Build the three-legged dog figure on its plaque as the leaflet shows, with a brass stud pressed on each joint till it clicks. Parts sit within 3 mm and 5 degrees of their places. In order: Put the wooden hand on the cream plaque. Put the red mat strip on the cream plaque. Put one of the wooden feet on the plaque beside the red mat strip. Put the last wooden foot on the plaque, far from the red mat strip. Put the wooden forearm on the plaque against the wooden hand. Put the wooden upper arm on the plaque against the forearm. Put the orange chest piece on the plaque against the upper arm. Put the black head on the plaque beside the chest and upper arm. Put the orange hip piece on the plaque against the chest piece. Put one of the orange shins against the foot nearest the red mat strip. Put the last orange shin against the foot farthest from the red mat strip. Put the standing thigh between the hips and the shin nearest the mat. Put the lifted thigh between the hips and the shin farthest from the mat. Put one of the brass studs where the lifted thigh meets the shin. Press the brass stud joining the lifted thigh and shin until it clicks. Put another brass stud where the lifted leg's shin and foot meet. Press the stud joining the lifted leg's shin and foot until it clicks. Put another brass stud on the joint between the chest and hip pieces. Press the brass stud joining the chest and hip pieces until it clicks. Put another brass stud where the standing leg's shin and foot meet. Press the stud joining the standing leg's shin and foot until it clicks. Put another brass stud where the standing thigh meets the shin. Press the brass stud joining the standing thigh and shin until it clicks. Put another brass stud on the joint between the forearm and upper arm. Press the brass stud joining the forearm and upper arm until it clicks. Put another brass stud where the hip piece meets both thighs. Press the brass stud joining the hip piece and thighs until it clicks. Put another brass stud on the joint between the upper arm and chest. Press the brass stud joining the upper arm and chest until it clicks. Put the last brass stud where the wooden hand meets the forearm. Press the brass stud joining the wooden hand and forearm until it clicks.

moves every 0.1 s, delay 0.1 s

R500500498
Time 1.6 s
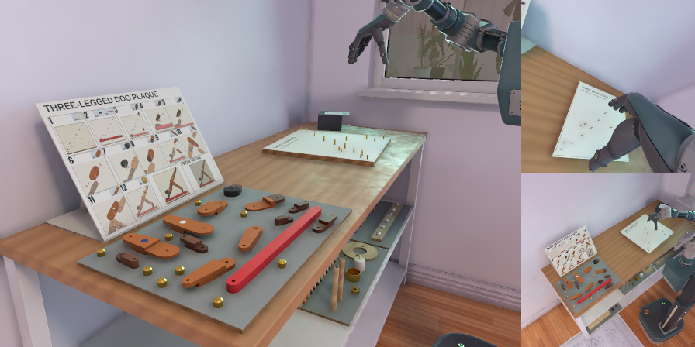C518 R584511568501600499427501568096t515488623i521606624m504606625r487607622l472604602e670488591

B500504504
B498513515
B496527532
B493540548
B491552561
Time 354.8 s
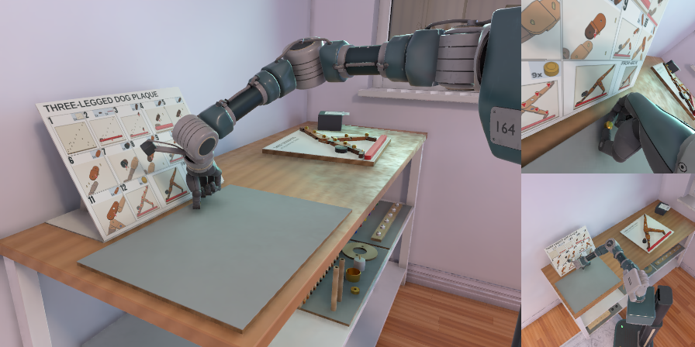C518 R463593469501600500497500600005t517532607i518560608m507544574r490540566l479539559e525509480

Rt500501498i500498498m500500498r500500499l500500499
Rt500502498i500498498m500500497r500500497l500500497
Rm500500497
Ri500498500m500500497r500500497l501500497
R499499499t500501500m500500497r500501498l500501498
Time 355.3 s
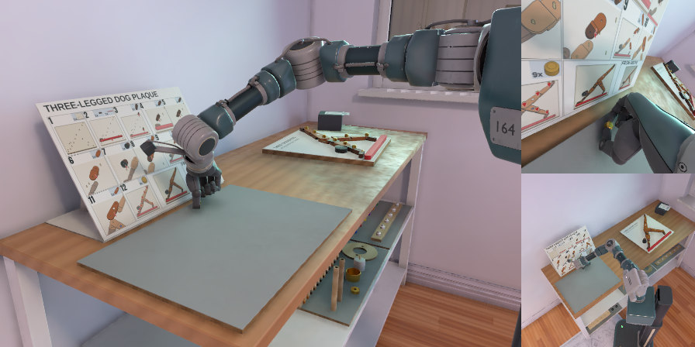C518 R463593469501600500497500600004t517533605i518559607m507544571r490540563l479539557e525509480

R499496499m500500497
R499489499500501500500r500501499
R501479500
R508472506500504500500
R521469517500507500500
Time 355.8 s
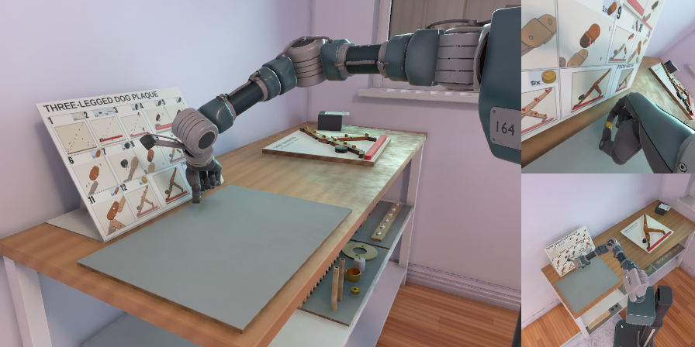C518 R464587469500600500498500600004t517533606i518559608m507544568r490541561l478540555e528506482

R534474529500510500500e542490537
R544482537500512500500e550495540
R550492540500512499500t501502499i501496498e557500539
R552499542500512499500i501495498r499500499l500500499
R551501542500512499500t500503499m500500499r499501498
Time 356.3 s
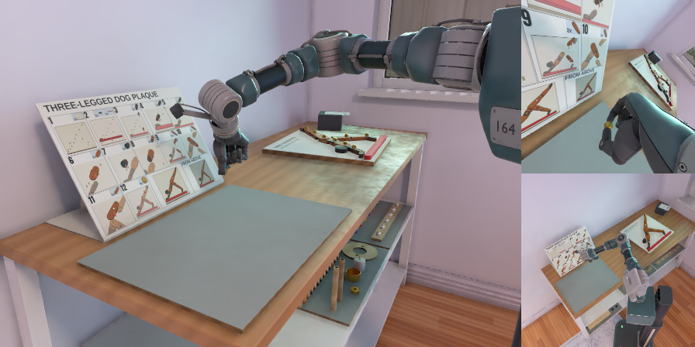C518 R484577486500600500516500599004t518533606i518559608m507544568r490541561l478540555e549504499

R551502542501513499500m500500498l500501498
R552502541501513499500m500501498r500501498
R552501542500513500500m500501498
R552501542500512500500e568512512
R552501542500512499500t500502499e567513507
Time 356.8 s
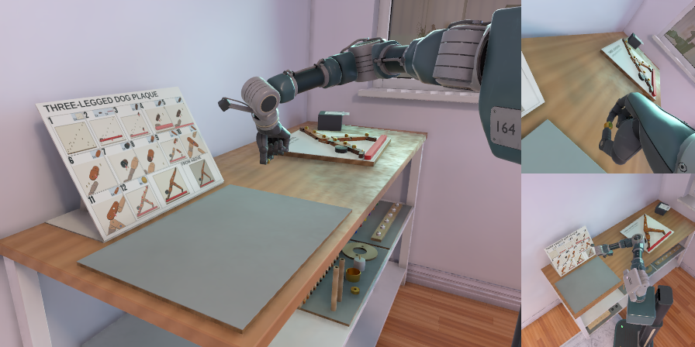C518 R511577508500600500538500593004t518533606i518559608m507545565r490542558l478541553e578509509

R551502541500512499500i500497498m500499501r500500501l501499501
R551502541501512500500m500499502
R551501541501512500500r500499501e554495496
R552501541501513499500m500500502r500499501l500500501
R552500542500513499500
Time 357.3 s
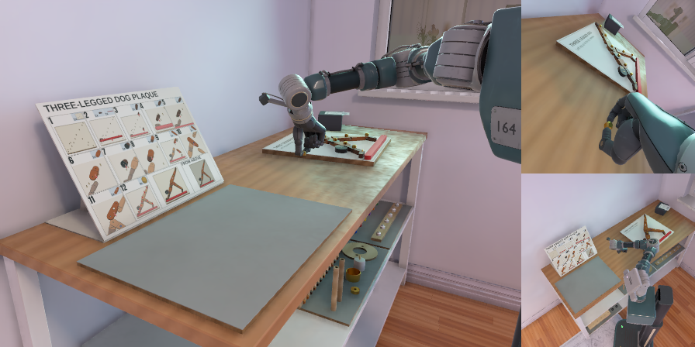C518 R538577530500600500556500583004t518533606i518559608m507544567r490541559l479540554e604510508

R552501542500512500500
R551501542500512500500
R551501541501512500500e530502490
R551501541501513500500
R552502540501512500500
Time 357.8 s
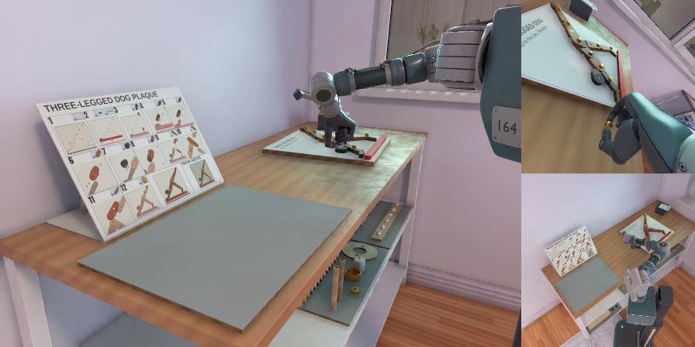C518 R565577552500600500573500568004t518533606i518559608m507544568r490541560l478540555e622509503

R549503538500512500500
R544505534500510499500
R533509526501508499500
R519514515501505500500i501496498
R508513506m500500499r500501499l501500499
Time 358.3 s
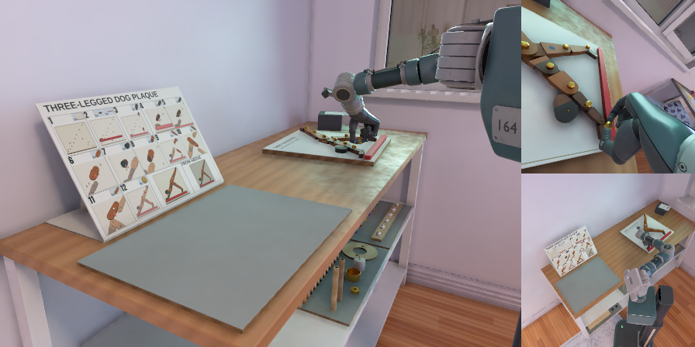C518 R587580570500600500584500554004t518533606i518559608m507544568r490541560l478540555e626509502

Rt500501499
Rl501500500
Rm500500501r500500501
Rl500500501
R499503498
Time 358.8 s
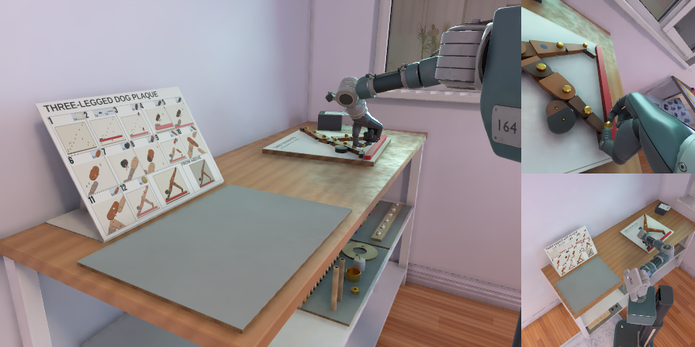C518 R588582571500600500584500554004t518533606i519559608m507544568r490542560l479540554e626509502

R498506497
R498508497
R498509497
R499507498
hold
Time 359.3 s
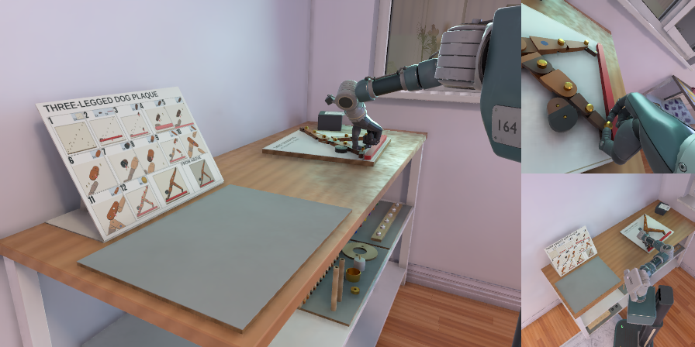C518 R588585571500600500584500554003t518533606i519558607m507544568r490542560l478540555e625511502

hold
Rt500502500i500497500
Rm500500499r500500499
Rt500502499i500496499l500500499
Rm500500498
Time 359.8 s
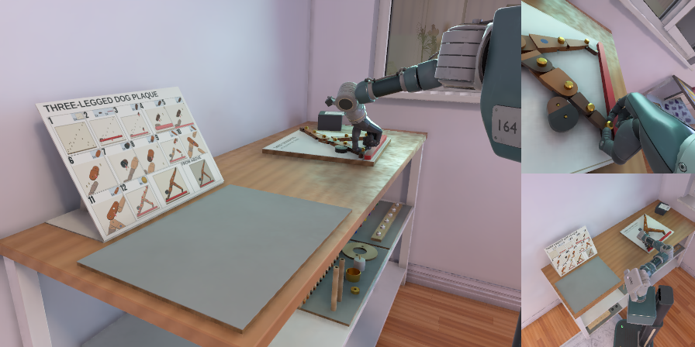C518 R588586571500600500584500554004t518533607i518558608m507544568r490542560l478540555e625511502

Rt500501499i500498499m500500499
Rt500500501i500500499m500500501r500500501l500500501
Rt500499500i500501500
Rt500498500i500501500
Rt500497501i500502500
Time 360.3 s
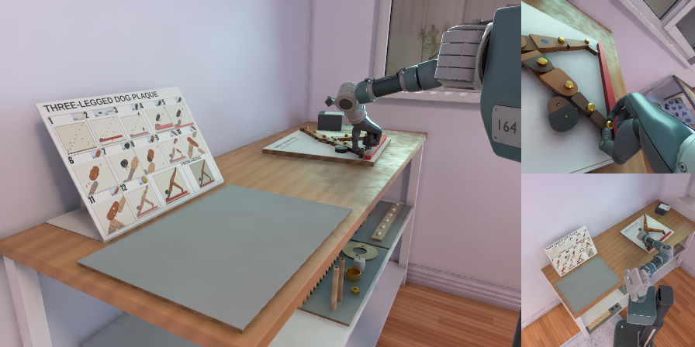C518 R588586571500600500584500554005t518532607i518560608m507544568r490542560l478540555e625511502

Rt500497500i500503500
Rt500497500i499506500m500500503r500500502l500500501
Rt500498499m500500504r500499503l501499503
Ri500502499m499500505r500498503
Rr500499503l501499503
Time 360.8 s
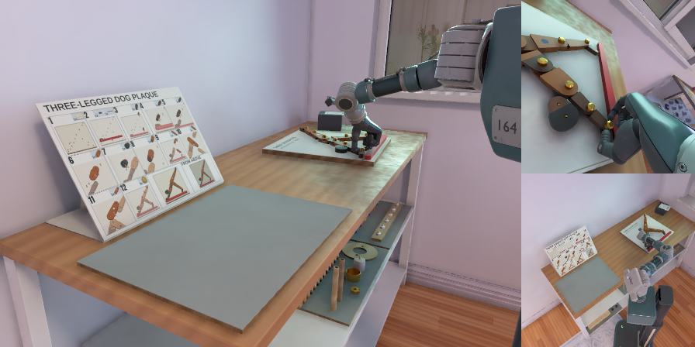C518 R588586571500600500584500554012t518528607i517566608m507544571r490541563l478540557e625511502

R499499498
R499497498m500500501r500500502
R499493497
R499490497
R494488494498501503500e496505502
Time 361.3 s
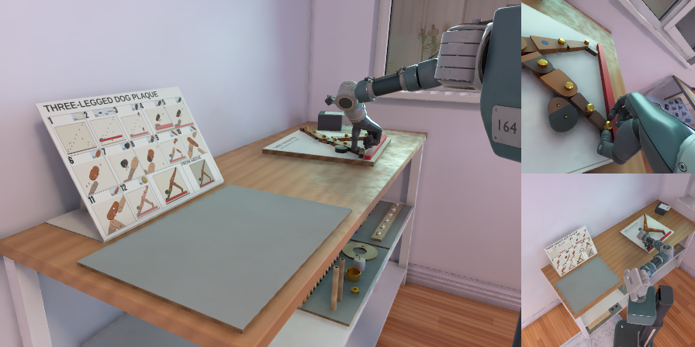C518 R588584571500600500584500554012t518528606i518566607m506544574r490540566l479539559e626510502

R486488489495500507500e499509500
R481491486493500510500e499508500
R482496486493500509500e495509502
R486501490495500507500
R492504494
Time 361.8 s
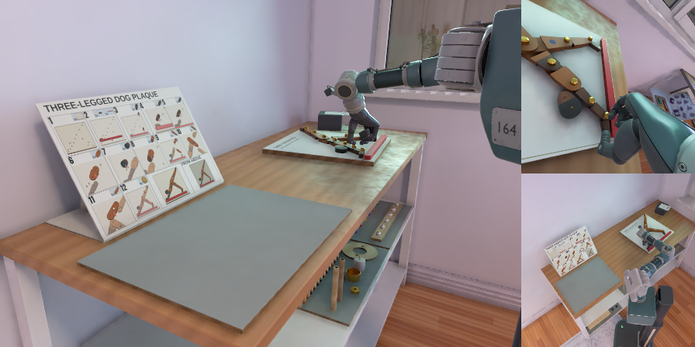C518 R581580566488599491584515552012t518528606i518566607m506544574r490540566l479539559e627512501

R498506497
R499507498
R499508498
R499508498
R500508498
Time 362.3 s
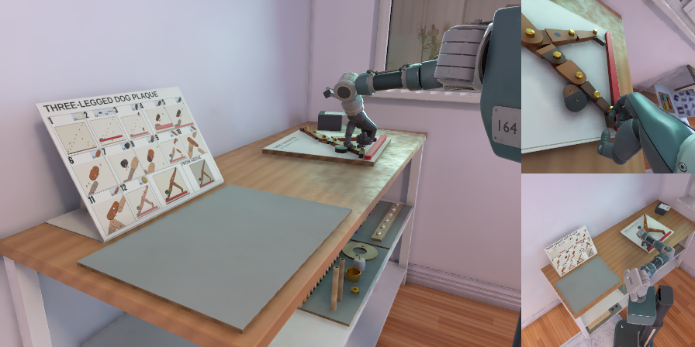C518 R580582566486599491583517553012t518528606i518565607m506544574r490540566l479539559e627513501

R499510498i499501501
R499510498i499502502
hold
Ri499503503
hold
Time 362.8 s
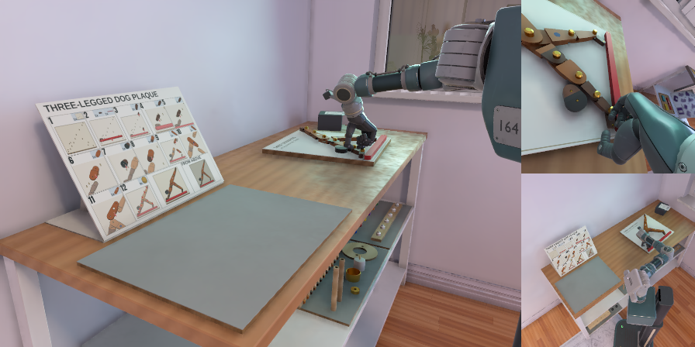C518 R580583566487599492584515553011t518528606i518564606m506544574r490540566l479539559e626513501

Ri499504504
hold
Ri499504504
R499503497t499494500i498511503
R499493497t498489501i497519503
R500478497499500501500t497486506i496527507
R500460496500500499500t497486512i497531511
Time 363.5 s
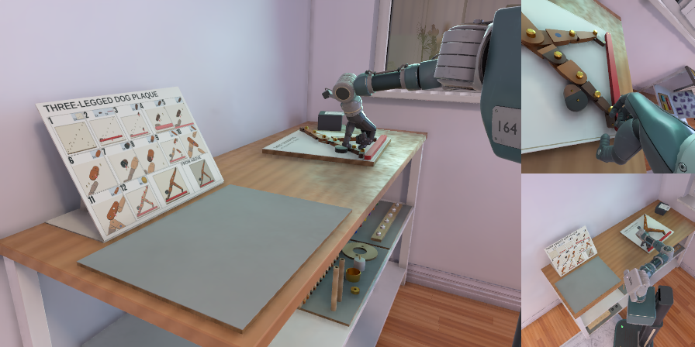C518 R580580566487599491584516553031t516517608i515583612m506544574r490540566l479539559e627512501

R500449492502500497500t499487515i500515513
R498446488503500496500t502491511i502499508
R498449481503500495500t502496505i502490504
R499456471503500495500e505464495
R500469462503500495500t499499501e506452491
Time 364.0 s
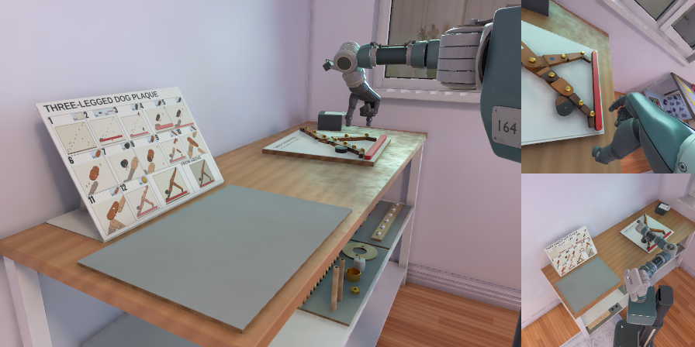C518 R580555560494600496584507553049t516505624i515592625m506544574r490540566l479539559e630499499

R501484454503500495500e505449488
R500495456502500496500t499499500i500499500e503463489
R500500463501500497500e502480493
R499502476500500498500
R499502488
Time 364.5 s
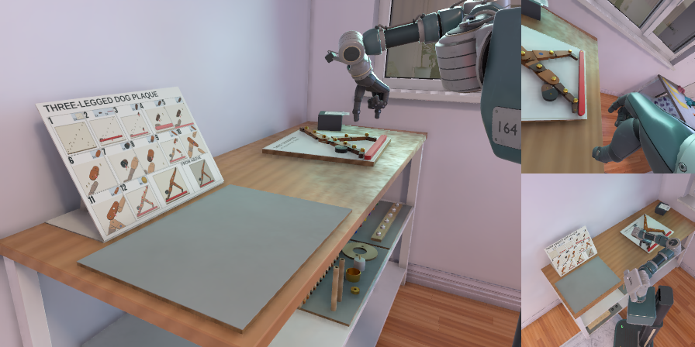C518 R581550541500600500584500554049t515503624i515591625m506544574r490540566l479539559e633481494

hold
hold
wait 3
R498500497
hold
hold
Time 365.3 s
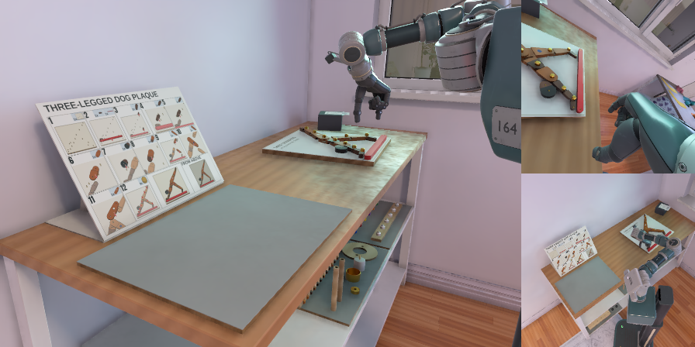C518 R581550541500600500584500554049t515503624i515591625m506544574r490540566l479539559e633481494

hold
hold
hold
hold
hold
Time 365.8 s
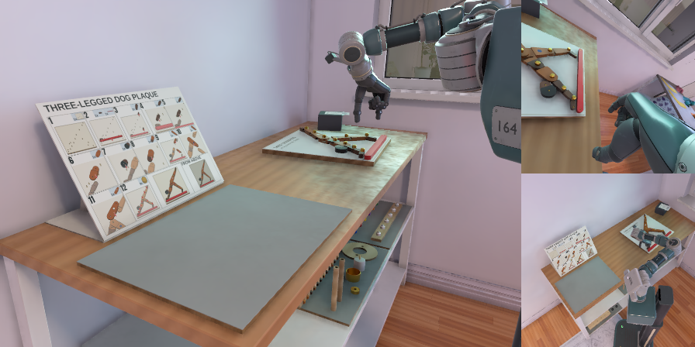C518 R581550541500600500584500554049t515503624i515591625m506544574r490540566l479539559e633481494

hold
hold
hold
hold
hold
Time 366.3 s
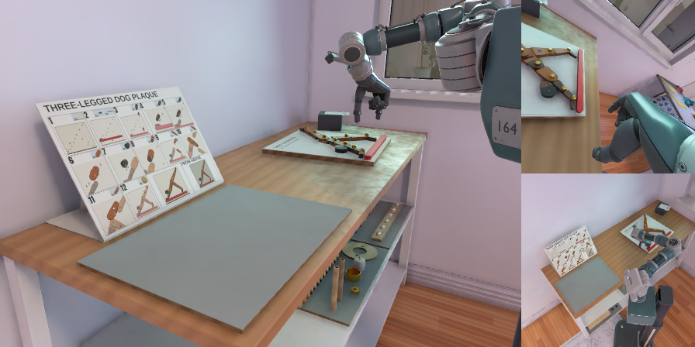C518 R581550541500600500584500554049t515503624i515591625m506544574r490540566l479539559e633481494

done
